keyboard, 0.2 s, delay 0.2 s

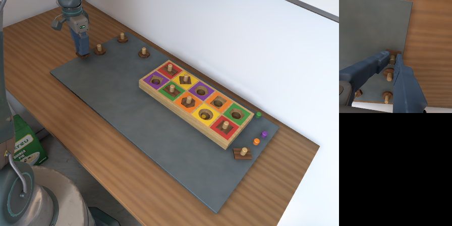R -278 602 766, 0 100 0, -63 0 78, 15. Base. Camera 659, 7 78 63, 100 -9 0

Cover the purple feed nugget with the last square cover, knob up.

> d37 r18 s16 q4 x3
